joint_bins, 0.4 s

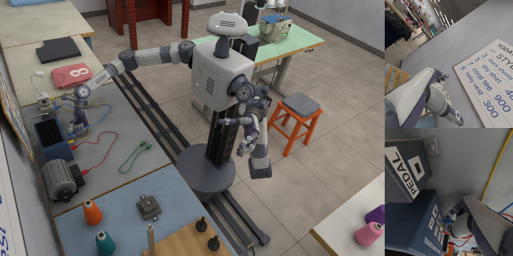R joints 70 44 -80 57 118 -44 136, 763 -280 849, 75 66 -10, -17 3 -99, 1, tips 13 36 124, 16 59 126, 7 45 62, -10 43 56, -22 42 51. L joints 30 44 30 143 23 -89 114, 448 433 1268, 96 -23 13, -24 -97 1, 96, tips 15 12 123, 21 -106 124, 4 -106 125, -13 -107 122, -28 -104 102. Torso joints 620. Base. Camera 940 752 1851, -50 -50 -71, -76 65 8

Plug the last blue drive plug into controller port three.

128 133 124 138 123 136 140 0 128 127 129 128 130 129 128 128 129 128 128 129 128 128 128 128 128 128 128 128 128 128 255 128 128 128 128 128 128 128 128 128 128 128 128 128 128 128 128 128 128 128
